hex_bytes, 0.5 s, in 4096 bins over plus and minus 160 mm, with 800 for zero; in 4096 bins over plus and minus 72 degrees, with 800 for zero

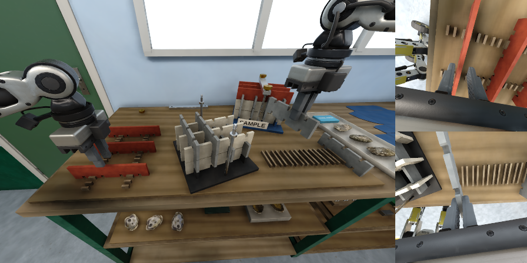R 268 169 314, 0 100 -1, 98 0 22, 7. L -261 270 252, 0 100 0, -5 0 100, 24. Base. Head 10 36. Camera 1212, 0 58 81, 100 0 0

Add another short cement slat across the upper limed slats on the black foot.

99529974380180673BFEF800800800800800800C92800800800800800
